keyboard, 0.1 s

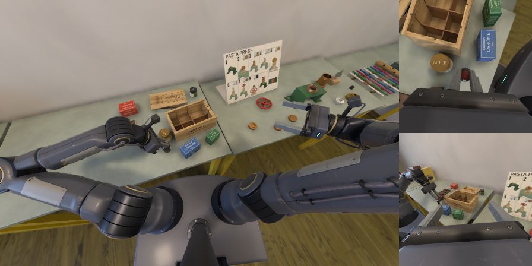R 299 376 301, -84 21 49, 52 6 85, 110. L -162 548 269, 36 90 25, 58 0 -82, 20. Base. Camera 650, 0 86 51, 100 0 0

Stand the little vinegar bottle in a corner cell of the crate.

L> d5 r20 w9 x6
